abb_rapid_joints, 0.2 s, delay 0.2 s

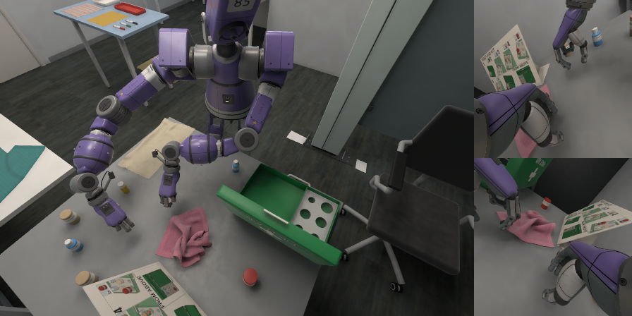R joints 73 54 -59 56 109 -54 -67, 553 -380 808, 0 1 -100, 66 75 1, 36, tips 15 21 124, 24 72 125, 6 73 125, -10 41 66. L joints 73 -15 -86 71 12 -82 79, 437 -228 808, 0 0 -100, -99 13 0, 36, tips 15 -21 125, 23 -73 125, 7 -73 125, -10 -40 66. Torso joints 447. Base. Camera 858 65 1648, -61 -2 -79, -4 100 1
T_ROB_R: MoveAbsJ [72.9,54.2,-59.2,56.2,108.6,-54.0,-66.6], vmax, fine, tool0;
T_ROB_R: g_MoveTo 36.2;
T_ROB_R: Set_thumb [15.2,21.3,124.4];
T_ROB_R: Set_index [24.0,72.2,125.0];
T_ROB_R: Set_middle [6.3,72.6,125.4];
T_ROB_R: Set_ring [-10.3,40.5,65.9];
T_ROB_L: MoveAbsJ [73.5,-14.8,-86.0,70.7,11.8,-81.9,79.3], vmax, fine, tool0;
T_ROB_L: g_MoveTo 36.1;
T_ROB_L: Set_thumb [14.9,-21.4,124.6];
T_ROB_L: Set_index [23.3,-72.5,125.1];
T_ROB_L: Set_middle [6.5,-72.6,124.9];
T_ROB_L: Set_ring [-10.0,-40.4,66.2];
Set_torso [447.3];
Set_base [0.0,0.0,0.0];

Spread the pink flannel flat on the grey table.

T_ROB_R: MoveAbsJ [73.0,54.1,-59.2,55.9,108.6,-54.1,-66.7], vmax, fine, tool0;
T_ROB_R: g_MoveTo 36.4;
T_ROB_R: Set_thumb [15.1,21.1,124.6];
T_ROB_R: Set_index [23.7,72.3,125.0];
T_ROB_R: Set_middle [6.2,72.1,125.4];
T_ROB_R: Set_ring [-10.3,40.5,66.0];
T_ROB_L: MoveAbsJ [73.5,-14.8,-85.9,70.6,11.9,-81.8,79.2], vmax, fine, tool0;
T_ROB_L: Set_thumb [14.8,-21.5,124.5];
T_ROB_L: Set_index [23.8,-72.7,125.9];
T_ROB_L: Set_middle [5.6,-72.8,125.8];
T_ROB_L: Set_ring [-10.0,-40.2,65.4];
Set_base [2.6,1.9,3.0];
